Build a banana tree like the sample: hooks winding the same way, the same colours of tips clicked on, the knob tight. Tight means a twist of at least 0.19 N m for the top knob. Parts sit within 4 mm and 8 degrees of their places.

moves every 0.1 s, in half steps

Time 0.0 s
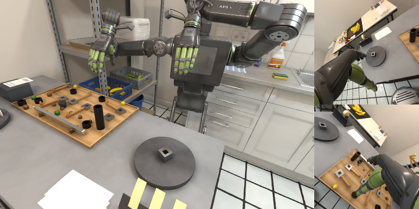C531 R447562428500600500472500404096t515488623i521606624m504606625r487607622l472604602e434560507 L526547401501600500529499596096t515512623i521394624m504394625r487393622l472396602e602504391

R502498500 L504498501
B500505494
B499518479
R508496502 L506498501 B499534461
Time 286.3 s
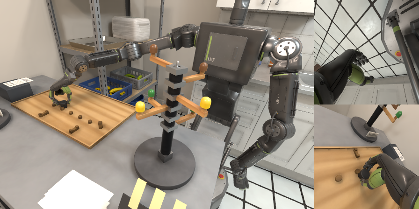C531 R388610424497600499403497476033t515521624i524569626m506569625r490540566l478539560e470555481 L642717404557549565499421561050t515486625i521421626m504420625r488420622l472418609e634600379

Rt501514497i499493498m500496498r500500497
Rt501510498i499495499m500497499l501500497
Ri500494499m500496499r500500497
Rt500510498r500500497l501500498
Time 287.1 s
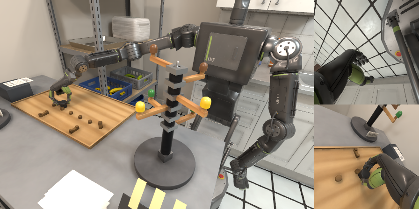C531 R388610424497600500403497476030t515523624i524568626m506569625r490540559l479540554e470555481 L642717405557549565499421561050t515486625i521421626m504420625r488420622l472418609e634600379

R502496500i499493499r500501497l500501498
R502490500t501512498l500501498e498490502
R504474499i499493498
R504456499t502513497m500494498r499501499l500501499
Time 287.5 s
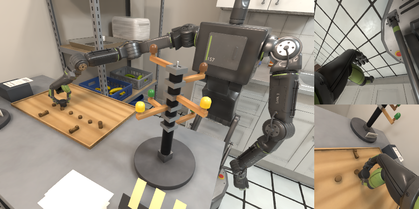C531 R388607424497600500403497476030t515523624i524567626m507569625r490541557l478541552e469554482 L642717405557549565499421561050t515486625i521421626m504420625r488420622l472418609e634600379

R512440492500498500500l500501499
R522430482500494500500
R536430465500488500500r500502499
R549432451500482500500t501514497i498493498m499494498
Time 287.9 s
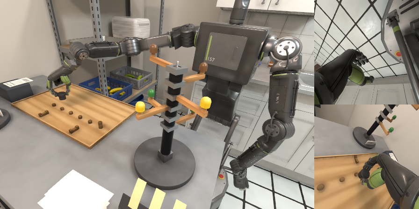C531 R392595420497600499404497472030t515523624i524568625m507569625r490542556l478542551e468550484 L642717405557549565499421561050t515486625i521421626m504420625r488420622l472418609e634600379

R560438439500478500500
R565442432500478500500
R570446429498476498500
R569448431498476498500e497486477
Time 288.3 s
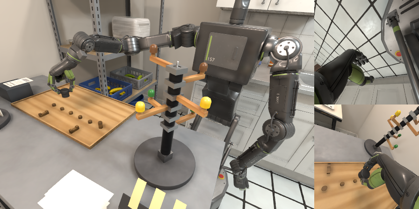C531 R407581404498600499411498454030t515523624i523568625m506569625r490543556l478542551e468548482 L642717404557549565499421561050t515486625i521421626m504420625r488420622l472418609e634600379

R569446431500476500500e496482471
R570446429500476500500
R569446431500476500500
R569446431500476500500
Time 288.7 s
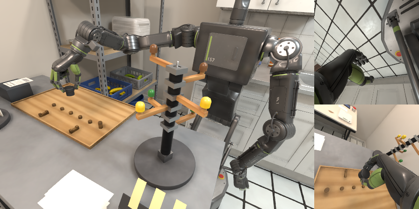C531 R422570388498600499421497439030t515523624i523568625m506569625r490543556l478542551e467545475 L642717404557549565499421561050t515486625i521421626m504420625r488420622l472418609e634600379

R570446429500476500500
R569446431500476498500
R571446433500476498500
R574446440498476500500
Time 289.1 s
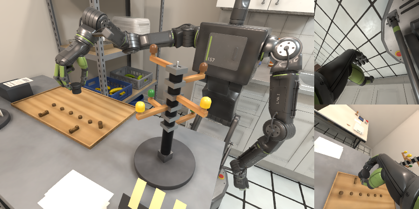C531 R435560375499600499432498427030t515523624i523568625m506569625r490543556l478542551e469541463 L642718404557549565499421561050t515486625i521421626m504420625r488420622l472418609e634600379

R580446447498476500500e508474459
R585446454500476500500
R588446461500476500500
R593446466500476500500
